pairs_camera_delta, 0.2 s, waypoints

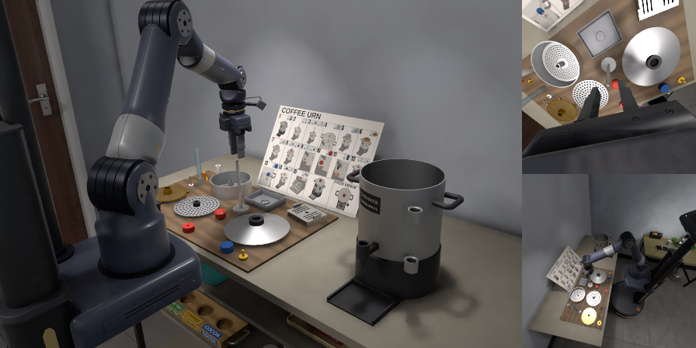R -71 -67 1423, 6 92 38, 53 29 -80, 34. Base. Camera 1460, -6 -92 -38

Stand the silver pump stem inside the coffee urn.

position x=-1 y=+26 z=+12 rotation rx=-0.7 ry=+0.2 rz=-0.3 | base forward=+0 left=+0 turn_left=+0.0
